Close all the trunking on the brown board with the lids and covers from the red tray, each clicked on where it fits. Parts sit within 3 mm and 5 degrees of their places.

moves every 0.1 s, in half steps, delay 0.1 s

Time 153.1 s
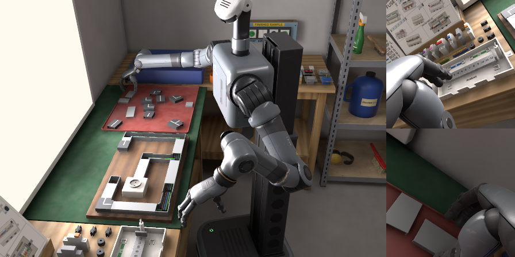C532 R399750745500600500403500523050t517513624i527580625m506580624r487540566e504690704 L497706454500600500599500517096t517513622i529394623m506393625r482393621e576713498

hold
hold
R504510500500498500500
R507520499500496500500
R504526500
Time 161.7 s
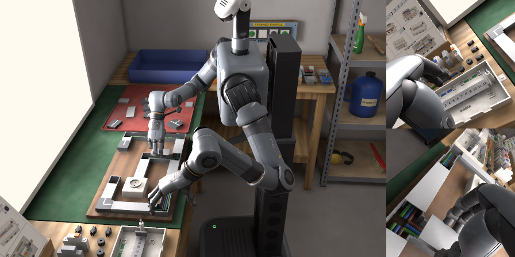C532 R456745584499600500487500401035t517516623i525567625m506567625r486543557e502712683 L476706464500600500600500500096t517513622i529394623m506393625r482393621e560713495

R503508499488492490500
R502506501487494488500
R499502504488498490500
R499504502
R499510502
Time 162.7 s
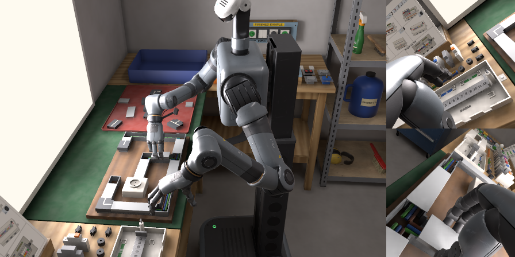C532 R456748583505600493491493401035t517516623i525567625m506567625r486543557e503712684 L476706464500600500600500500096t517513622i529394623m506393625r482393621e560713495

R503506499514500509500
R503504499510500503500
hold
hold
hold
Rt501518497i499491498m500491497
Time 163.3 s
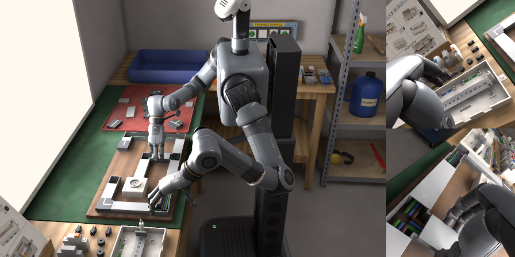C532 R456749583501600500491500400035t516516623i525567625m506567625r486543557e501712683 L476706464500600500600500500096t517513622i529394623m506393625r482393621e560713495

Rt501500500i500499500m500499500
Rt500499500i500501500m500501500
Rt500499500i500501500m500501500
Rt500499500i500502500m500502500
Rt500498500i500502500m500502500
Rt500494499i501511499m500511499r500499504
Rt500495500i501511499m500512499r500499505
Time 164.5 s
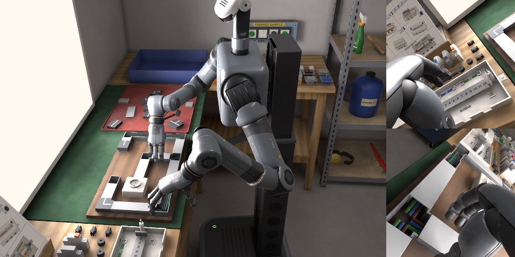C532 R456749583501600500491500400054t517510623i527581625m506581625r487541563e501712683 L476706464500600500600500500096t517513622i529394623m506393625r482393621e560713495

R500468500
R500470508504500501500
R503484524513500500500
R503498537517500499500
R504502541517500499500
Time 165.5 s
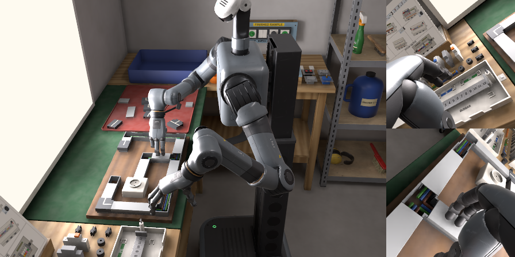C532 R457746592501599514491514401051t517512623i527580624m506581625r487541566e499708686 L476706464500600500600500500096t517513622i529394623m506393625r482393621e561713495

R499534504 L497500501
R498534506i500504501
R500534508i500506502m500505501
R499526510i501507502m500507501
R499516510i501508502
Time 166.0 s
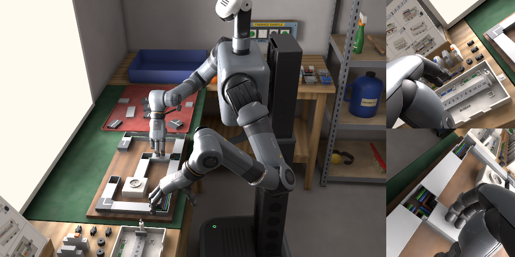C532 R457747591500599510491510401048t517512623i526576623m506577624r487541566e500709686 L476706464500600500600500500096t517513622i529394623m506393625r482393621e561713495

R500504508i501509502m500507501
R499492504m500505501
R499488502i501507501m500501501
R501490498i500502500m500497500
Ri500497499 L503500499
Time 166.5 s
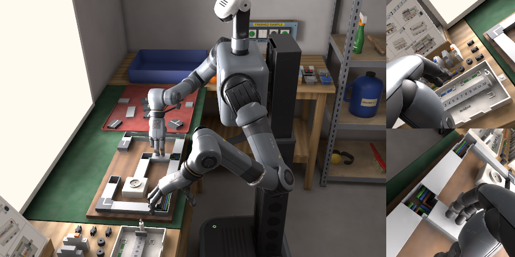C532 R457745593501599513491513401056t517512623i527586626m506585625r487541566e499708687 L476706464500600500600500500096t517513622i529394623m506393625r482393621e560713495

Ri500495499
L500500500
R498492508t500501500i500498500m500498500
R495476517t500504500
R487474542498500499500t501512499i500495500m500494499r500500498e513486525
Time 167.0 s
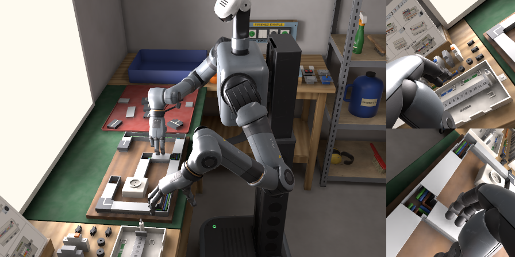C532 R457744593501599514491514401052t517512623i527581625m506581625r487541566e499708687 L476706464500600500600500500096t517513622i529394623m506393625r482393621e561713495

R478488577t500500501i500499500m500499500r500499500
R475498607498500499500t500497500m500501500r500500501
R478500625496500501500
R484500631496500501500
R492500634496500501500t500499500
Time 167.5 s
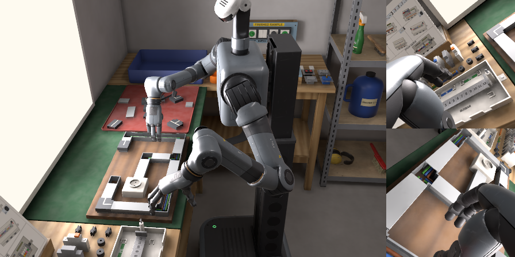C532 R452741615501599511491511401049t517514623i527580625m506580625r487540567e509699700 L476706464500600501600500500096t517513622i529394623m506393625r482393621e560713495

R501500632496500499500e575444549 L500500500
R509502633496500499500
R518502631496500499500 L500500500
R525502629498500499500
R533500628498500499500
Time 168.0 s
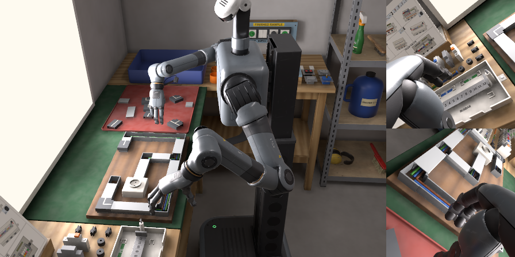C532 R453741651500600506491506401050t517513623i527580625m506580625r487541567e530683713 L476706464500600501600500500096t517513622i529394623m506393625r482393621e560713495

R542500626496500499500e577476503
R553502626496500499500
R562504622496500499500
R568504618496500499500
R574508611
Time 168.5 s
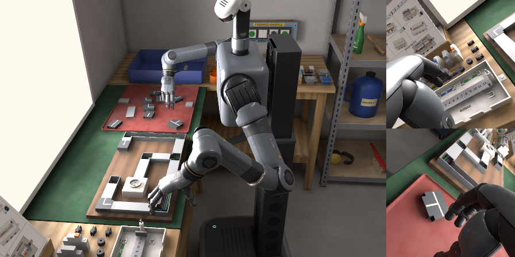C532 R465740685499600502491502400050t517513623i527580625m506580625r487541567e551676714 L476706464500600501600500500096t517513622i529394623m506393625r482393621e560713495

R574516599499500497500
R567526580497500497500e540498485
R554536557
R535542534
R518536516
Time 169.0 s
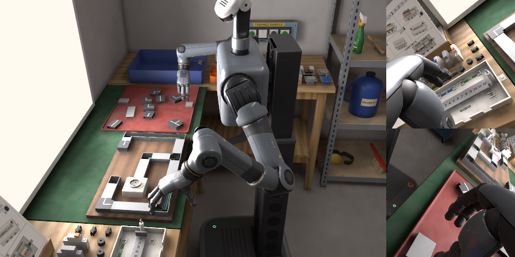C532 R483745708499600499491499400050t517513623i527580625m506580625r487541567e563676709 L476706464500600500600500500096t517513622i529394623m506393625r482393621e560713495

R506518506
hold
hold
R501520498
R501540498503502499500
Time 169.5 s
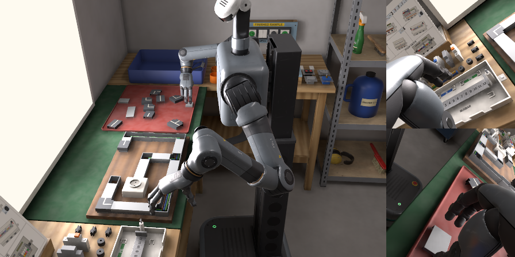C532 R485750711500600499491499400050t517513623i527580625m506580625r487541567e563678709 L476706464500600500600500500096t517513622i529394623m506393625r482393621e560713495

R501542498
R499530497500500500500
R500514500 L500500500
hold
hold
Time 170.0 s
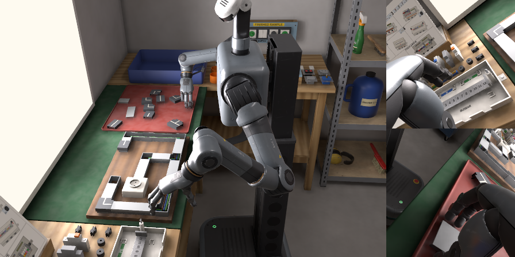C532 R486757710500600500490500400050t517513623i527579624m506580624r487541567e562680708 L476706464500600501600500500096t517513622i529394623m506393625r482393621e560713495

R499512502
Rt500501500
Rt500503500i500498500m500498500
Rt500505500i500495500m500496500
hold
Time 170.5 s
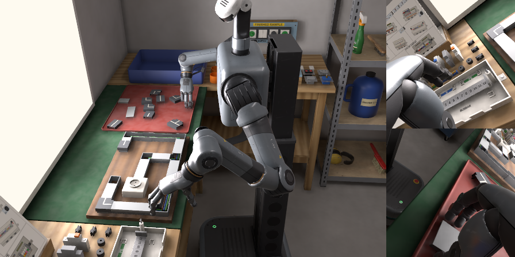C532 R486757710500600500490500400050t517513623i527579624m506579624r487541567e562680709 L476706464500600501600500500096t517513622i529394623m506393625r482393621e560713495

Rm500495500 L499498502
Rt500505500m500496500
Rt500505500m500496500
Rt500501500i500500501m500496500
Rm500496500
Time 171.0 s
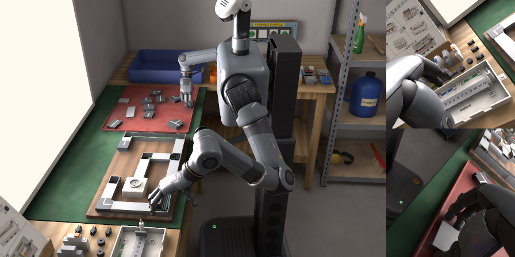C532 R485757710501600500490500400045t517514624i526579625m506572624r487541567e562680709 L476706464500600501600500500096t517513622i529394623m506393625r482393621e561713495

R501512503m500496500 L496498505
Rm500496500
Rt500507499i500496499m500498499r500500499
Rt501520497i499490498m500493497r500500497
Rt503532492i499484497m500488495 L499500502
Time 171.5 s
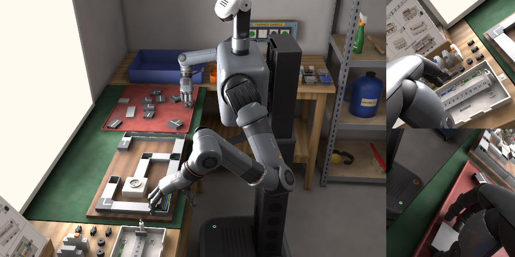C532 R485757710501600499490499400043t517514623i526579625m506569624r487541567e562680709 L476706464500600501600500500096t517513622i529394623m506393625r482393621e560713495

Rt503535491i499484497m500486495r500500497
R501506498t503535490i499489498m500482494r500500497
R501486498i499489498r500500497
R499460496m500481493r500500497
R486436479i499487497m500480492r500500497e506474506
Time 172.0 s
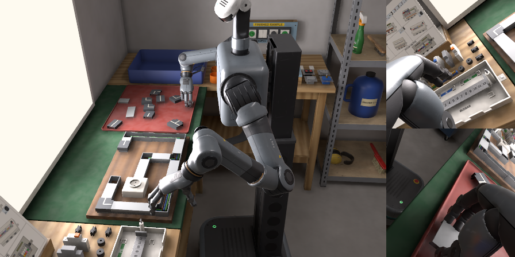C532 R485755710501600500490500400035t517520623i526572624m506570625r487541562e562680708 L476706464500600500600500500096t517513622i529394623m506393625r482393621e561713495

R470430455e497476510
R451446430t502532490r500501497e482488511
R434464410500502500500e464498514 L498500499
R429484400e448500517
R427496398r500501499
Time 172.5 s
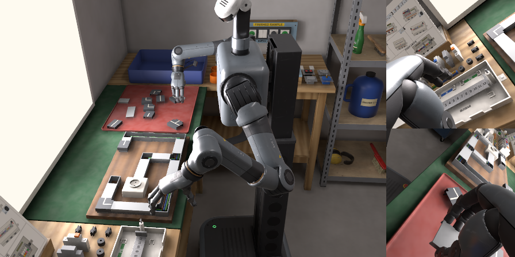C532 R473741693501600501489501401035t517519623i526572624m506570625r487542558e559676711 L476706464500600500600500500096t517513622i529394623m506393625r482393621e560713495

R427500398
R427498398499502502500
R426498395
R426500395
R426500395
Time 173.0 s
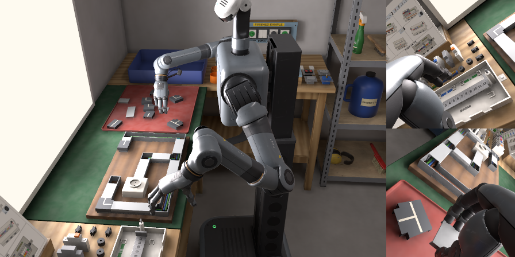C532 R454740665501600501489501401035t517519623i526572624m506570625r486542557e538678715 L476706464500600500600500500096t517513622i529394623m506393625r482393621e560713495

R426500395497502503500
R425502397
R429502400499502502500
R438506409
R448512425
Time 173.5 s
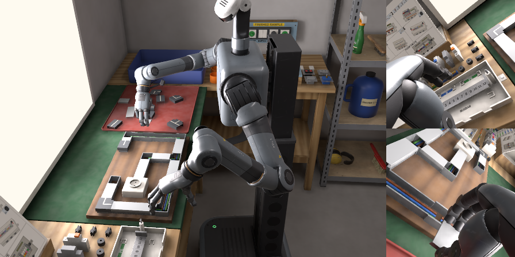C532 R434741638501600500487500401035t517519623i526572624m506570625r486542557e513691707 L476706464500600500600500500096t517513622i529394623m506393625r482393621e560713495

R462518446
R474522463
R487516481
hold
R500500500i499488498m500479491
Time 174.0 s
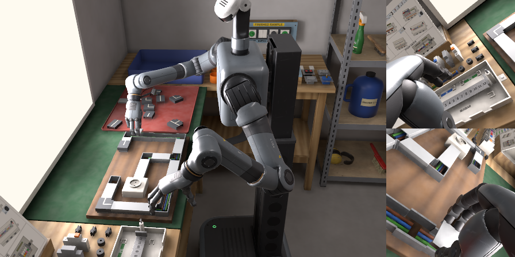C532 R426745628501600500487500401035t517519623i526572624m506570625r486542557e501697699 L476706464500600500600500500096t517513622i529394623m506393625r482393621e561713495

hold
R500502500499498504500
R502506507493492517500
R503510511486488525500
R504512508490490520500
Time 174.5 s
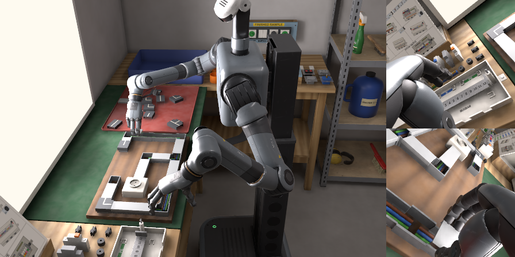C532 R426746628492600497491496400035t517519623i526572625m506570625r486542557e503697700 L476706464500600501600500500096t517513622i529394623m506393625r482393621e560713495

R501512503
R501508496
R502506492501500498500
R502504494500500492500
R499506497503500484500
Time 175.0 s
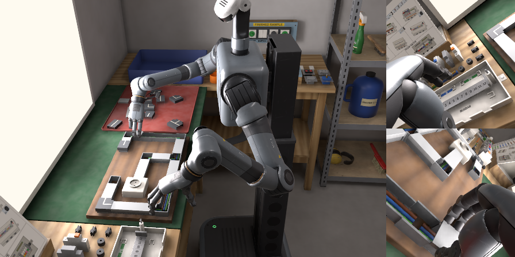C532 R427748628488599493495493400035t516519623i526572625m506570625r486542557e507699700 L476706464500600501600500500096t517513622i529394623m506393625r482393621e560713495

R494508498508500482500 L502500501
R494508498511500485500
R498504499509500490500
L500500500
hold
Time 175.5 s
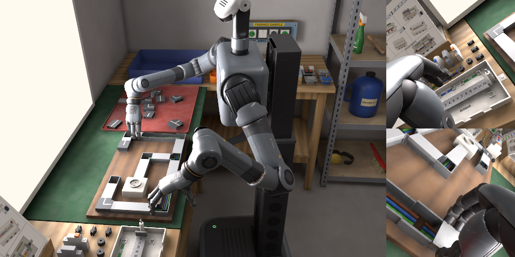C532 R426750628500600500494500400035t516519623i526572625m506570625r486542557e500698698 L476706464500600500600500500096t517513622i529394623m506393625r482393621e561713495

hold
Rt503525494i500491498m500484494
Rt501509499i500497500m500494499
Rt500499500i500501500m500501500
Rt500499500i500501500
Rt500499500i500502500m500502500
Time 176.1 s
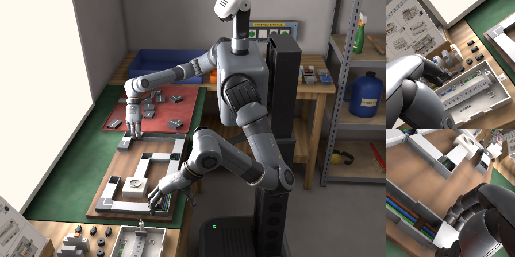C532 R426750628500600500494500400037t516518624i526572625m506571625r486542557e500698697 L476706464500600500600500500096t517513622i529394623m506393625r482393621e561713495

Rt500498500i500502500m500502500
Rt500496500i501506500m500507500r500499501
Rt501494500i501508500m500509500r500499505
Rt501496500i501505500m500507499r500498506
Rt501499500r500498506
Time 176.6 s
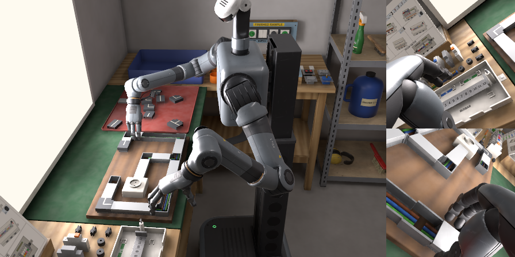C532 R426750628500600500494500400051t516512624i527580625m506580625r487541560e500698698 L476706464500600500600500500096t517513622i529394623m506393625r482393621e561713495

R500498500r500499505
R500492500r500500504
R500484500
R501474498
R499466502
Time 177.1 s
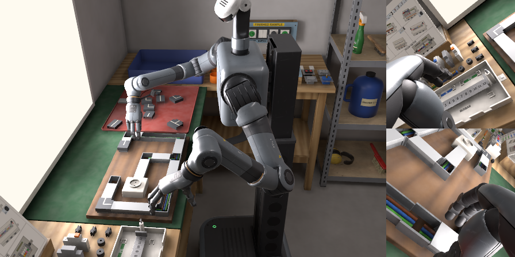C532 R426747628500600500494500400052t517512623i527581625m506581624r487540566e500697698 L476706464500600500600500500096t517513622i529394623m506393625r482393621e561713495

R499476516506500500500
R501492530515500500500
R501500536519500500500
R500502534517500499500
R500512521511500499500
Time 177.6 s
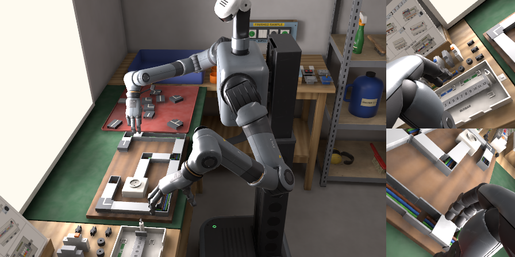C532 R427743633500600509494509401052t517512623i527581625m506581624r487540567e500694700 L476706464500600500600500500096t517513622i529394623m506393625r482393621e561713495

R500524508
R500530500
R500530500
R501534503i500502500m500501501
R501534504i500504501
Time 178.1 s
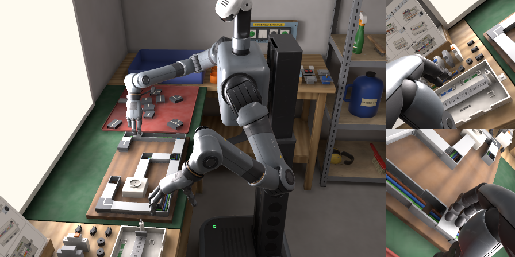C532 R427747636499599512494512401050t517512623i526577624m506580624r487540567e500694700 L477706464500600501600500500096t517513622i529394623m506393625r482393621e561713495

R500534506 L493500502
R500532508i501507501
R500522508i501508502m500504502
R501510509i501509502m500505502
R500498506i501509502
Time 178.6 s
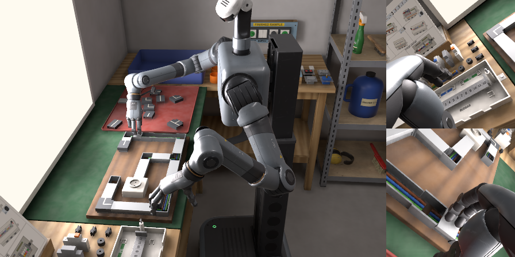C532 R427747636500599511494511401050t517512623i526578624m506580624r487540567e500694700 L476706464500600501600500500096t517513622i529394623m506393625r482393621e561713495

R501488503i501509501m500503501
R502488501
R501492498i500499499m500499499
Ri500495499m500498499
Rm500498499
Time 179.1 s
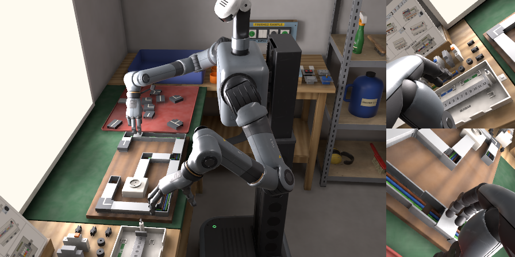C532 R427745636501599513494513401055t517512623i527585625m506583625r487540567e500693701 L476706464500600500600500500096t517513622i529394623m506393625r482393621e560713495

R499498502t500496500i500501500m500503500
R500484508t500490500i501508500m500509500
R500472519500504500500
R500478546498510499500
R499492577496516499500
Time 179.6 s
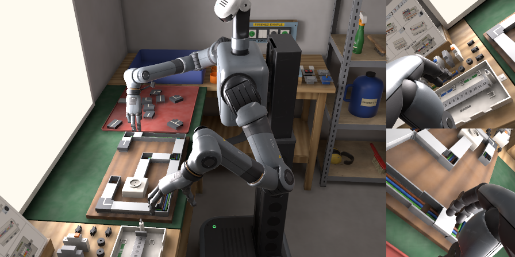C532 R427741639501599513492513401069t517504624i527590625m506590625r487540567e500691702 L476706464500600501600500500096t517513622i529394623m506393625r482393621e560713495

R499500604496522501500
R499502617495526503500
R500502620494528500500
R498500619494528500500
R498500619495528503500
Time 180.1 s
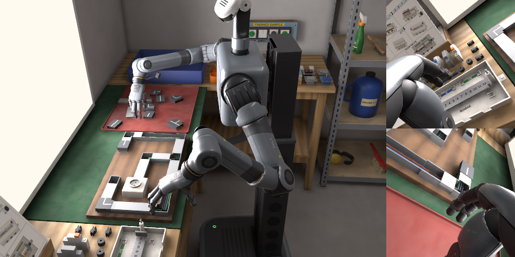C532 R427741668502600507470508405071t517502623i528590625m506591625r487540567e513685710 L476706464500600501600500500096t517513622i529394623m506393625r482393621e560713495

R498500619495530503500
R498500619495530503500
R498502619495530503500
R499506617495528503500
R499510611497524503500
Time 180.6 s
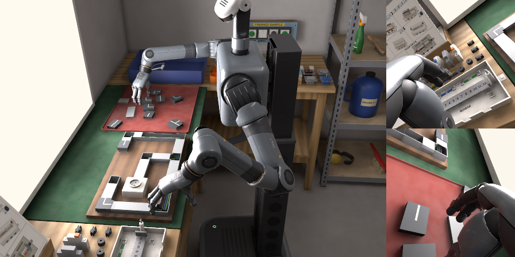C532 R426741701501600501445502417072t517502623i528590625m506591625r487540567e523681714 L476706464500600501600500500096t517513622i529394623m506393625r482393621e560713495

R499516596497520501500
R501524578497516501500
R500530552499510502500
R501532532
R500522513
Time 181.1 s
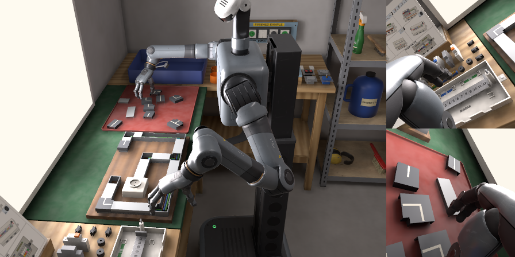C532 R426747722499600499433498426072t517502623i528590625m506591625r487540567e522684713 L476706464500600500600500500096t517513622i529394623m506393625r482393621e560713495

hold
hold
hold
R497508501501502498500
R494516505
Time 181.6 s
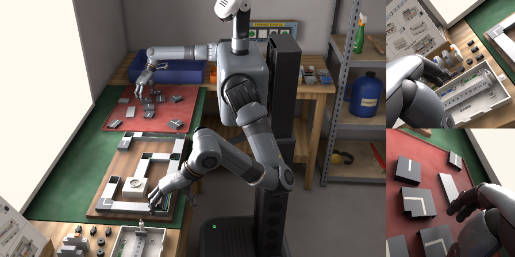C532 R426749723499600499433499426072t517502623i528590625m506591625r487540567e521685712 L476706464500600500600500500096t517513622i529394623m506393625r482393621e560713495

R497522503501500498500
R498526499
R500526500
R500522500
R500512500
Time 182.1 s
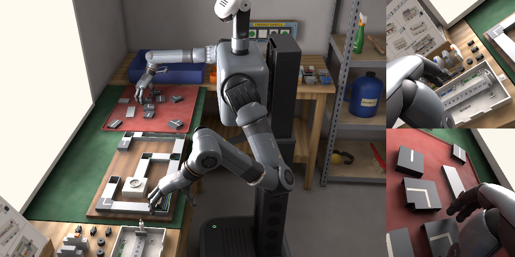C532 R426755723500600500433500426072t517502623i528590625m506591625r487540567e518687710 L476706464500600500600500500096t517513622i529394623m506393625r482393621e560713495

hold
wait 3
Rt500506500i500495500m500495500
hold
Rm500495500
Rt500505500i500495500m500495500
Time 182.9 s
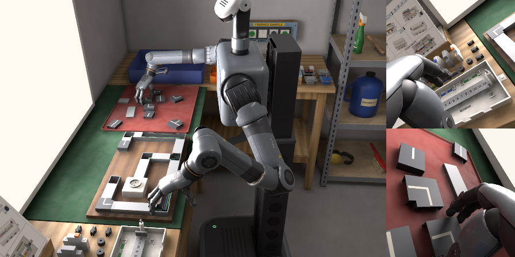C532 R426756723500600500433500426064t517506623i527587625m506587625r487540567e518688710 L476706464500600500600500500096t517513622i529394623m506393625r482393621e560713495

Rt500505500i500495500m500495500
Rt500500501i500499500m500499500
Rt501513500i500496500m500495499r500500499
Rt502526497i499489499m500489498r500500497
Rt503537492i499484498m500484496
Rt502534493i499483498r500500497
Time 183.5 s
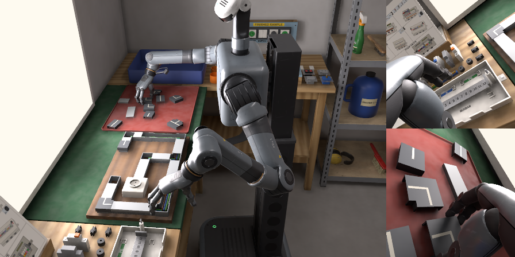C532 R426756723500600500433500426057t517510624i527584625m506584625r487540565e518688710 L476706464500600500600500500096t517513622i529394623m506393625r482393621e560713495

R501486498500502500500t502534492i498480498m500481496r500500497e506486508
R501460498500504500500r500500497
R498442485502514501500t503534492r500500497
R496436453500532500500r500500497
R493446422500546500500
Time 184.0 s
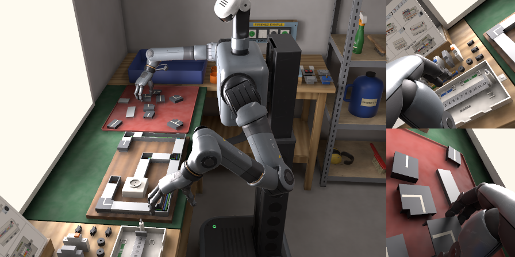C532 R425749722500600500429500430055t516512624i527583625m506583624r487540561e522684713 L476706464500600500600500500096t517513622i529394623m506393625r482393621e560713495

R489466400500554500500t504535492i499482497r500501498
R487484387500558500500e535496503
R488494385497560501500e521538488
R488498391497560501500r500501499e505566476 L500500500
R487500387499566502500
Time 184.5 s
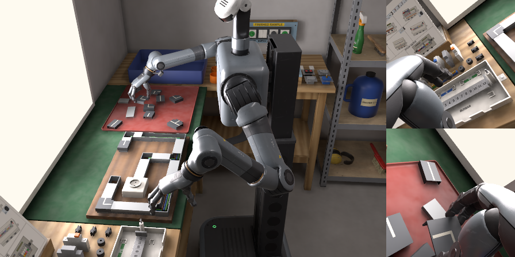C532 R423741696501600501404501472055t516512624i527583625m506583624r487541558e533680714 L476706464500600500600500500096t517513622i529394623m506393625r482393621e560713495

R484500378499574502500
R482498371499576502500
R482498369499576502500
R484500369500574500500
R486500372500570500500
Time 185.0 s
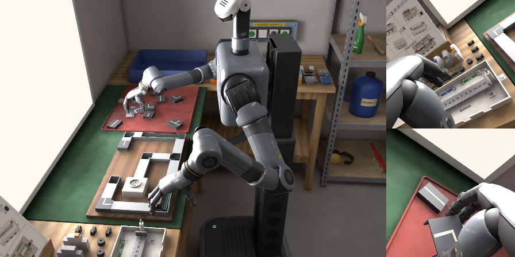C532 R419741662500600499407501537054t516512624i527582625m506583624r487542557e520706698 L476706464500600500600500500096t517513622i529394623m506393625r482393621e561713495

R488502383502560501500
R490506398502548501500 L500500500
R492512420501530498500t505534492r500501499
R493516441501514498500
R498514468500506500500
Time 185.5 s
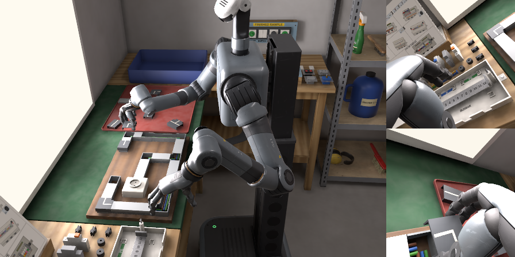C532 R415742633500600500436500577054t516512624i527582625m506583624r486542557e498717670 L476706464500600500600500500096t517513622i529394623m506393625r482393621e561713495

R499506489
hold
hold
R499514504490496493500e501498509
R496524507483494486500
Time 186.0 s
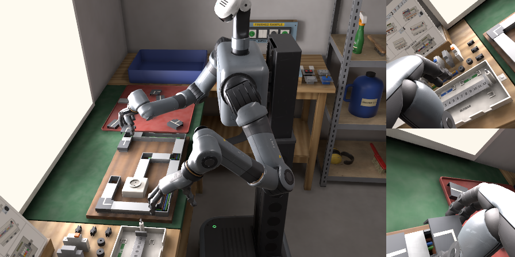C532 R415743629499600500439499579054t517512624i527583625m506583624r486543556e497718666 L476706464500600500600500500096t517513622i529394623m506393625r482393621e561713495

R498522506488496490500
R501514503
R504508495
R505502489
R505504491502500501500
